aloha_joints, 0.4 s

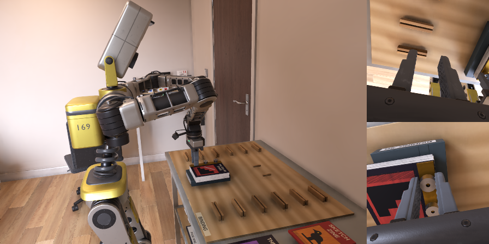R joints 101 -6 -122 91 -77 57 85, 362 67 86, 0 0 -100, -8 100 0, 21. L joints 98 55 -97 101 -85 89 -134, 449 260 216, 0 0 -100, 0 -100 0, 30. Torso joints 467. Base. Camera 112 -1045 604, 17 95 -27, 98 -20 -5
[1.718, 0.961, -1.686, 1.771, -1.487, 1.555, -2.339, 0.28, 1.767, -0.097, -2.136, 1.588, -1.347, 0.993, 1.484, 0.19, 0.467, 0.000, 0.000, 0.000]

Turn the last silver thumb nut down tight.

[1.720, 0.960, -1.685, 1.770, -1.485, 1.557, -2.340, 0.28, 1.801, -0.122, -2.171, 1.581, -1.296, 0.959, 1.936, 0.28, 0.466, 0.000, 0.000, 0.000]
